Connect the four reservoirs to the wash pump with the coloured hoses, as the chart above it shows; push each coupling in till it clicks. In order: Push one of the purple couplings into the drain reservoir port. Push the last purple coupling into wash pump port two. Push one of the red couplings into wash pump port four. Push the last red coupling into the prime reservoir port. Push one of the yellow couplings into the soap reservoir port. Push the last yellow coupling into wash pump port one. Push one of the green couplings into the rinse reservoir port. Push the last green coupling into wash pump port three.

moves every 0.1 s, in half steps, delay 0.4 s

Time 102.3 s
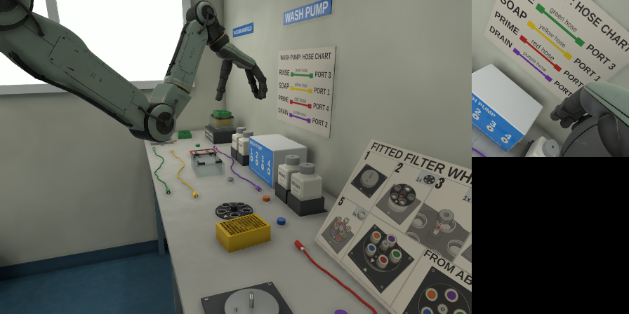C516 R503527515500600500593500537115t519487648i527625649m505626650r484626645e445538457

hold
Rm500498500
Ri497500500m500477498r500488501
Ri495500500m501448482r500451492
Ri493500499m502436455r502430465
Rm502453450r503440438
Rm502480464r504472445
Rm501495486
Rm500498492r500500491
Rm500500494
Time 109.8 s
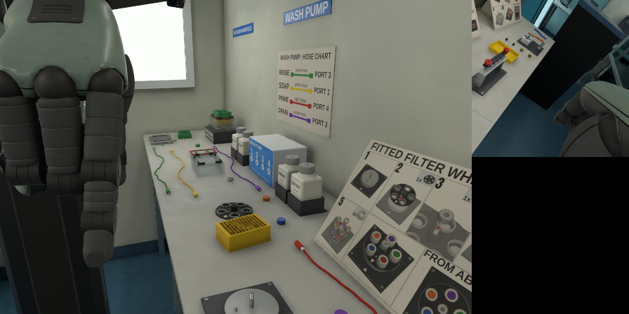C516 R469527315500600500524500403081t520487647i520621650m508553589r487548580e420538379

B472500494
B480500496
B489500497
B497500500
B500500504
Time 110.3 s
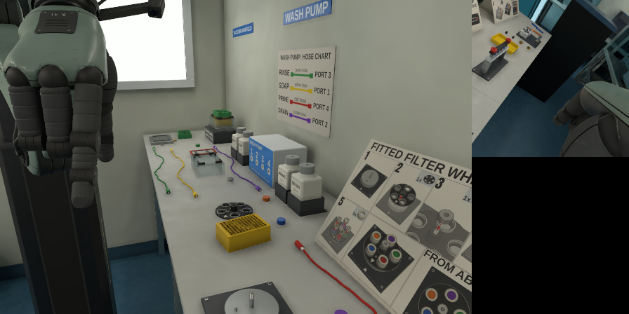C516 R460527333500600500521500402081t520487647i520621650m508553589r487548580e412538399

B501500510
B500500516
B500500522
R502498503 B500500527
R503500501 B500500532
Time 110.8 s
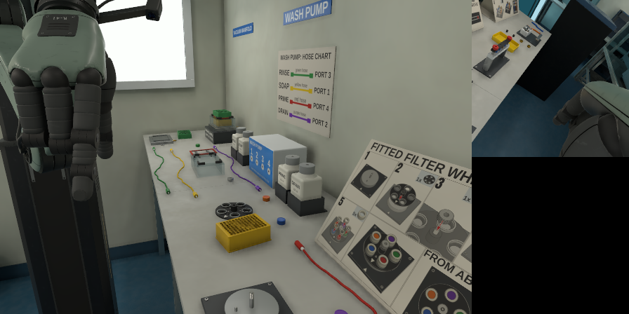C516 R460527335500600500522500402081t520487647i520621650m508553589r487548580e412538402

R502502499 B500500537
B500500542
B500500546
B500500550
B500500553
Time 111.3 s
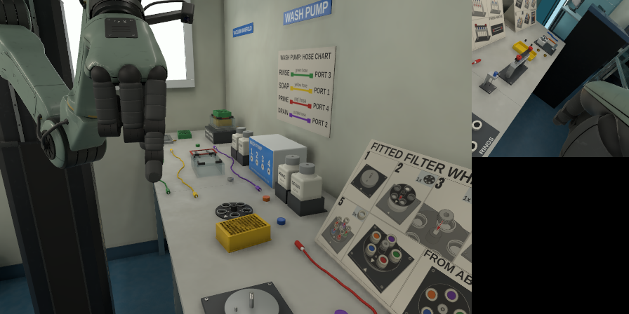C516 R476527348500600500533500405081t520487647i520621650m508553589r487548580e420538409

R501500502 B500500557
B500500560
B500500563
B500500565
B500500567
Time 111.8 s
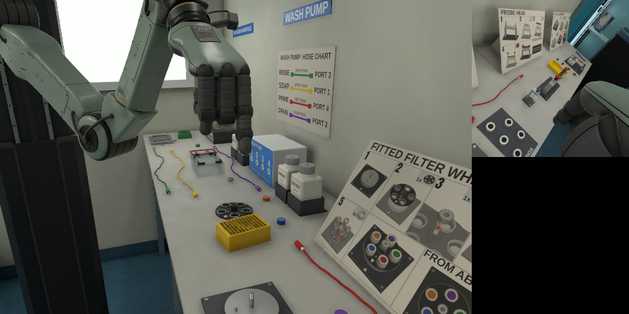C516 R499527375500600500550500414081t520487647i520621650m508553589r487548580e433538424

B500500568
B500500569
B500500569
B500500569
B500500568
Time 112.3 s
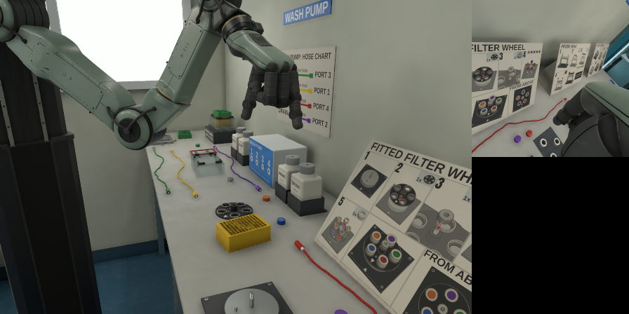C516 R520527415500600500570500429081t520487647i520621650m508553589r487548580e444538446

B500500567
B500500566
B500500564
B500500562
B500500559
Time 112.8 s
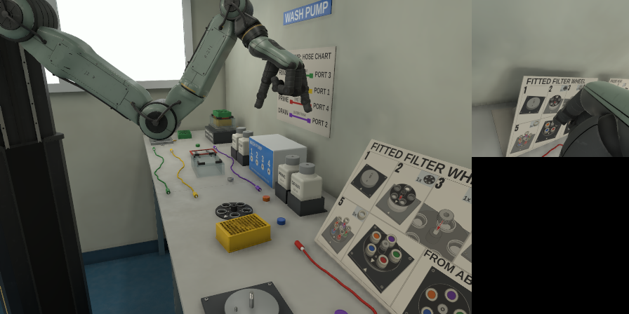C516 R530527461500600500587500450081t520487647i520621650m508553589r487548580e449538471

B500500555
B500500551
B500500548
R501500497 B500500544
B500500539
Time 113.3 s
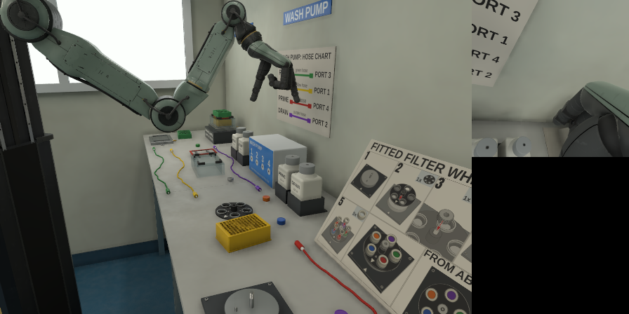C516 R529527503500600500596500471081t520487647i520621650m508553589r487548580e448538493

B500500534
B500500529
B500500523
B500500518
R500500496 B500500512
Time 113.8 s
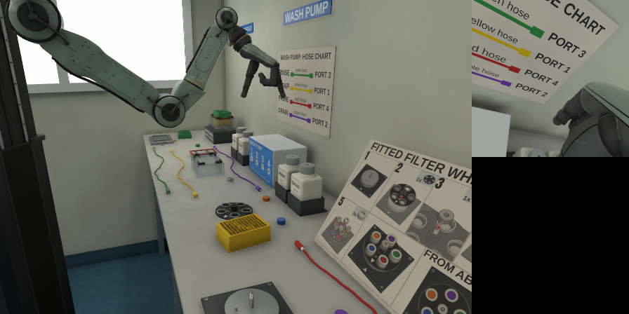C516 R524527529500600500599500486081t520487647i520621650m508553589r487548580e445538506

B500500507
hold
hold
hold
R498512497502506499500t500503501i500498500
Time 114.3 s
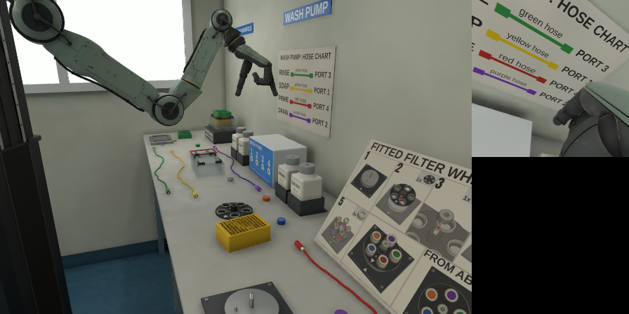C516 R519527541500600500600500493081t520487647i520621650m508553589r487548580e442538514

R496528493503514498500t500506501i500494500
R492552488506524494500t500509501i500492500
R490572485509534492500t500510500i500493499
R487592480512546490500t500510500i500493499
R485604476514552489500t500511500i500492500
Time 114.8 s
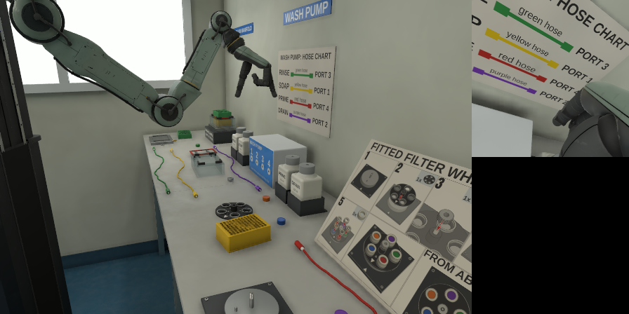C516 R519530540501600501599499488076t520490648i520617651m508553589r487548580e440540513

R482610476514552489500t500511500i500490496
R482610476514554489500t500510496i500489490
R485610476514554489500t500510490i501490485
R483610478514554489500t501510484i502491485
R483610480514552489500i502491490
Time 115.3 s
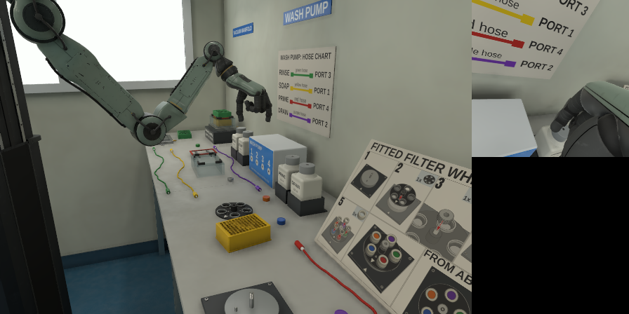C516 R516553536511599510588495452055t520505649i520605650m508553589r487548580e427553509

R484608479514550489500t502507490i502491496
R485598481511544491500t501508495i501490499
R487582484509534492500t501510497i501495500
R492556488507522496500t500509499i500495500
R495536492503512498500
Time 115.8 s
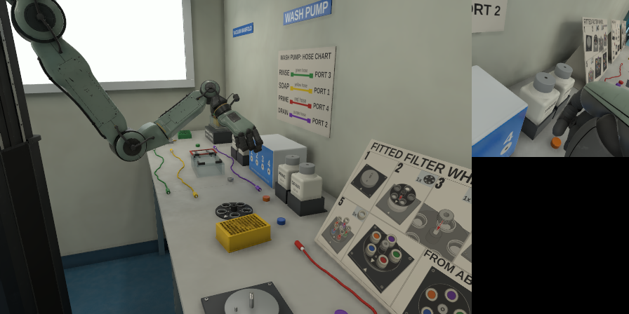C516 R512586529529595513548497413029t521521632i522586631m508553589r487548580e410565502

R498516497t500501500i500498500
Rt500501500
Rt500502500
Rt500500499i500498499r500500499
R503500501t500501500i500499500
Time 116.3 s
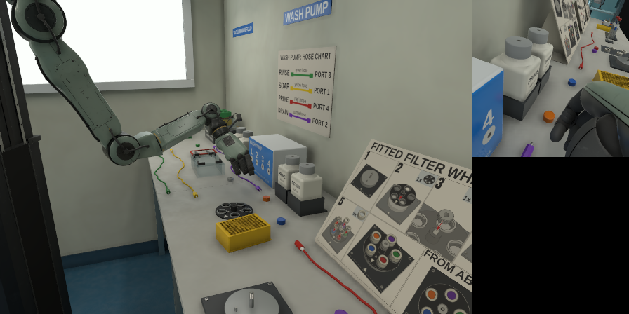C516 R510600526536593512531500405014t522533629i523578631m508553589r487548580e407567500

R511506502t500501499i500499499
R523512506t501504499i501497499m500500498r500500498
R538520511t500501500i500501500m500500501r500500501
R546530516i500501501m500500501r500500501
R545536514
R538540511500500500500
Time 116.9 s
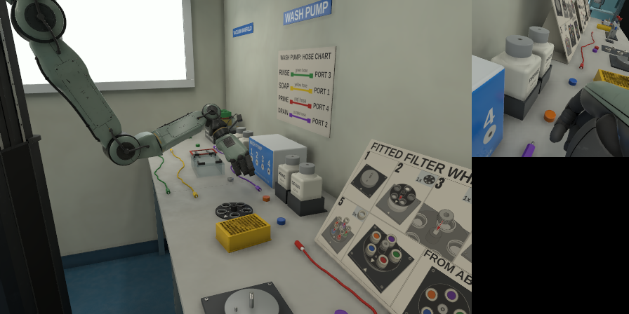C516 R511600526536593512531500405012t522534629i523577630m508553589r487548579e408566500

R520544506
R506542501
R493530497
R484514494
R477506494
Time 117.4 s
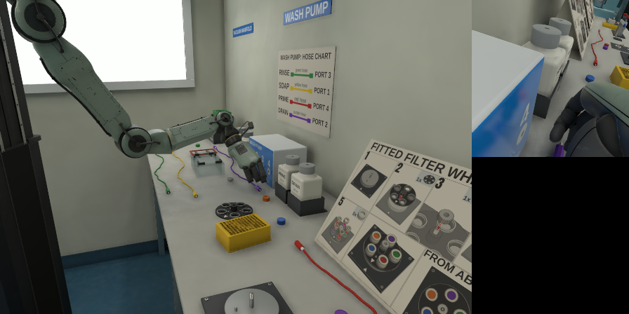C516 R523610530535593511531500405011t522535629i524578631m508553590r487548580e417560505

R473502491
R473500491
R476502492
R482500495
R485500495
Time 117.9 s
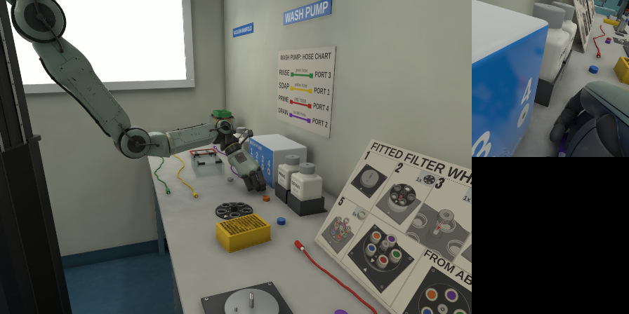C516 R520616529536593512531500405011t522535629i524578631m508553590r487548580e413563503

R492490498
R497476499
R494458499
R491446497
R485440495498498501500
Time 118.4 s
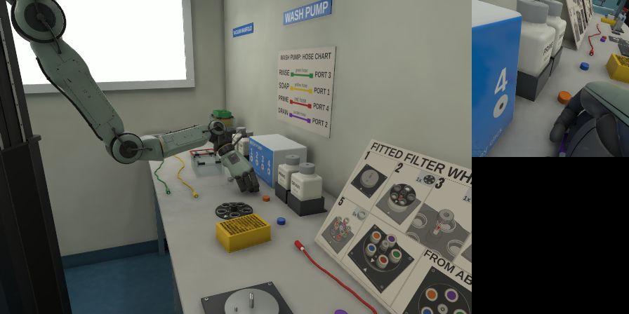C516 R514616527536593512531500405011t522535629i524578631m508553590r487548580e409566501

R481444493498496501500
R487458491495484503500
R496472491489470505500
R502486489483456506500
R507496488479448509500
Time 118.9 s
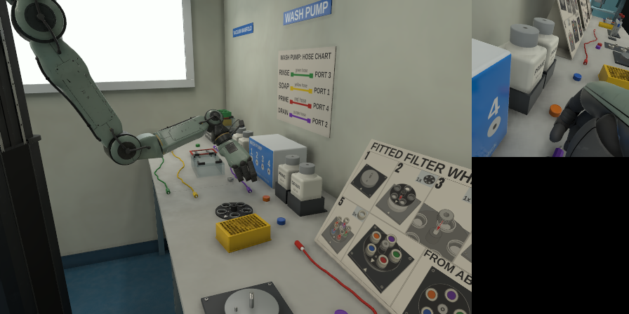C516 R511602526535593512532500405011t522535629i524578631m508553590r487548580e407567500

R510500489479446509500
R508500490481444507500
R508500490481444507500
R507500488479444509500
R508500490481444507500
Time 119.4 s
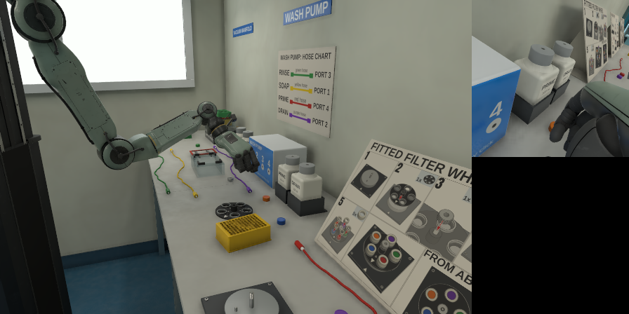C516 R511597524527596510560492421011t522535629i524578631m508553590r487548580e403569496

R508500490481444507500
R508500490479444509500
R508500490479444509500
R508500490482446509500
R506500491484448508500
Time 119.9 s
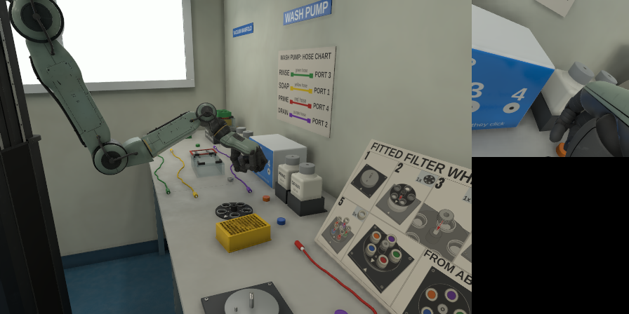C516 R513598521514599501595487470011t522535629i524578631m508553590r487548580e401571489

R505500492487460506500
R504500495491474504500
R502500499494486502500
R500500500498496501500
hold
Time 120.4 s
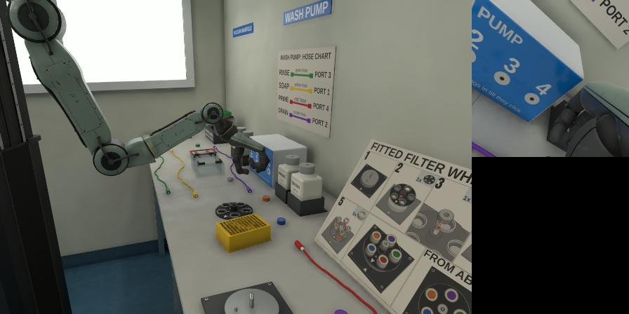C516 R514598518508599489598494518011t522535629i524578631m508553590r487548580e404570487

hold
R498506504500502500500
R494514509500504500500
R490526514500508500500
R489536516502510499500
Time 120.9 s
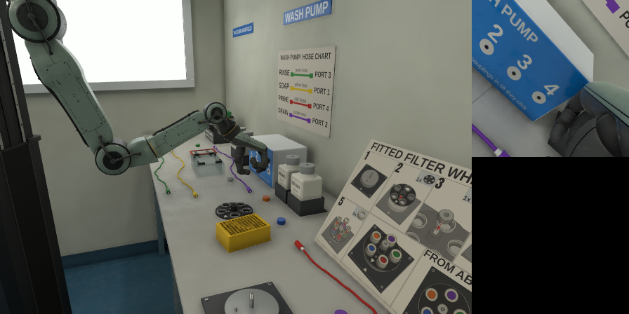C516 R515598517508599486595497531011t522535629i524578631m508553590r487548580e405569487

R489546519502510499500
R489552516500510500500
R491550513500508500500
R494542509502506499500
R498532504
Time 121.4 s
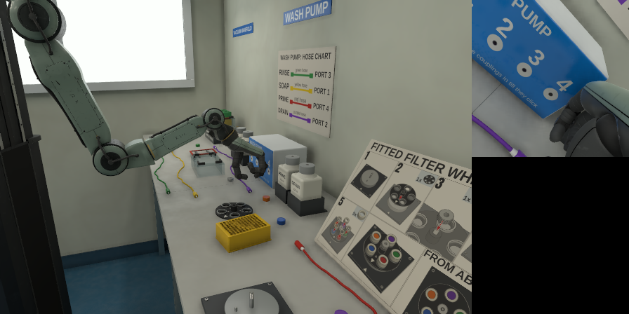C516 R512606521507599486597497524011t522535629i524578631m508553590r487548580e402570488

R498522501
R500512500
R499510498
hold
R500510500498500501500
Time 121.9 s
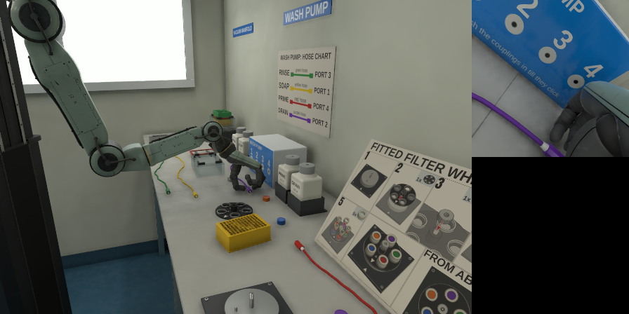C516 R511616523506599486598496519011t522535629i524578631m508553590r487548580e400571488

Rt500503500i500497500
Rt500505501i500496501
hold
Ri500496501
Ri500496501
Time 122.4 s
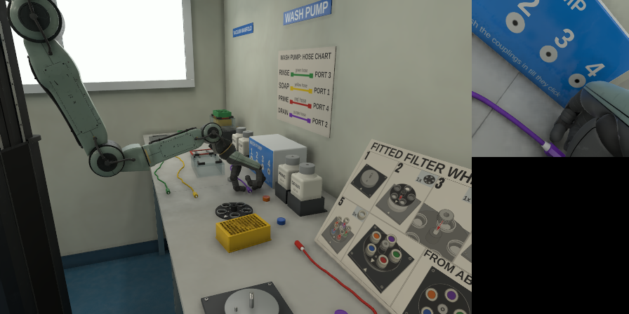C516 R511616523507599486598496519010t522535628i524577630m508553590r487548580e400571488

Ri500496501
Rt500501500i500496501
Rt501500499i500499499
Rt501505497i501495497m500500497r500500497
Rt502509496i502492496m500499496r500500496
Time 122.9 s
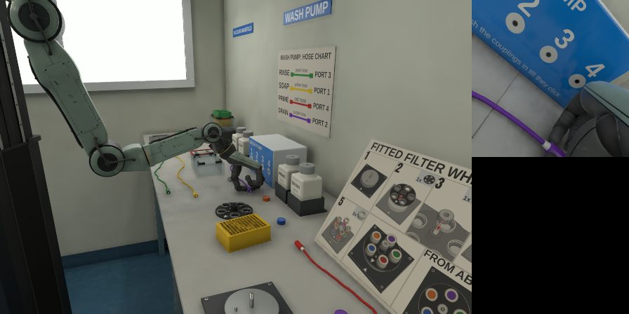C516 R511616523507599486598496519003t522540629i524571630m508553590r487548580e400571488

Rt502509496i502491497
Rt501510497m500500496r500500496
Ri501491497m500500496
Rm500500496r500500497
R497508499m500500496r500501497
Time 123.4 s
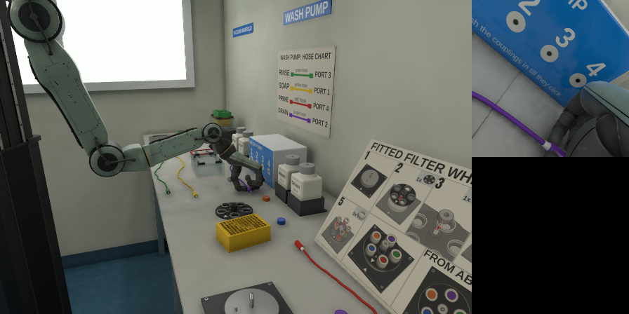C516 R511616523507599486598496519000t522542627i525569628m508552587r487548577e400571488

R498500497
R498488494m500500496r500501497
R501464487500500500500
R504436476504502500500t502506497i501494497m500501497r500501497
R502416463509502499500t501503499i500497499
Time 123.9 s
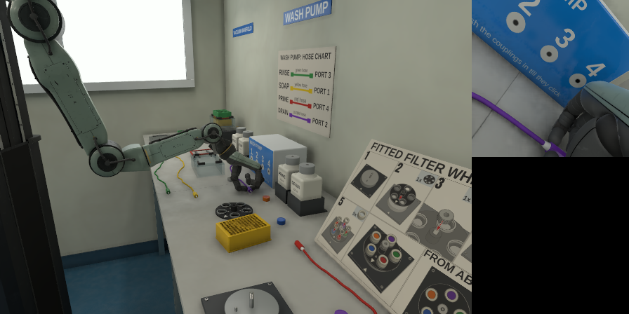C516 R511616523507599486598496519000t522542628i525569629m508552580r487549571e400571488

R503408453514504500500t502504498i501495498m500502498r500501498
R504408440519506500500t501506497i501494497r499502499
R507412429522506500500t501507497i501493497
R506420420526506500500t501509496i501492496
R504428414529508500500t502510496i502491495
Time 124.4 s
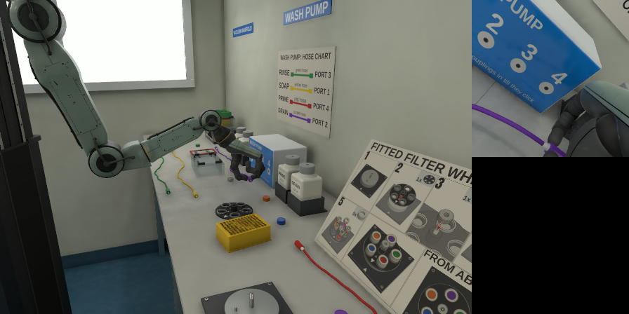C516 R511601517507599491598494518001t522541628i524569630m508553576r487550568e400571486

R503438405529508500500
R502448399529508500500t502511496i502489495
R502460399528508499500
R502468406525508498500
R502478425519506500500
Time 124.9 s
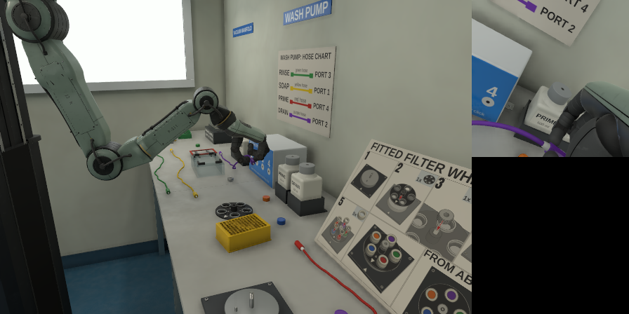C516 R513578494509598517599490508001t522542628i525569630m508554575r486552567e405570477

R500488448513504501500
R500494471507504500500
R501498490t502509496i502491495
R501500497500500500500t501508497i501492496
R500500500t501504498i501496498
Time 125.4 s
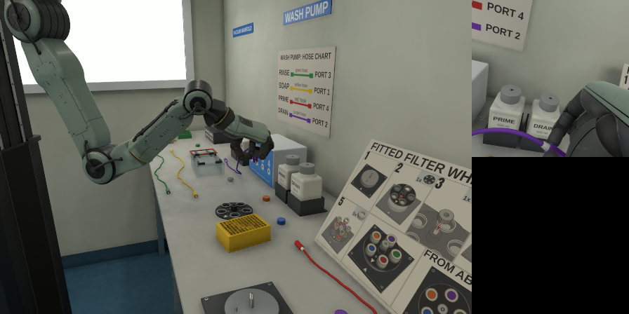C516 R513570473511593536599488500001t522542628i524569630m508554575r486552567e407569467

hold
hold
Rt501505498
R500500504
hold
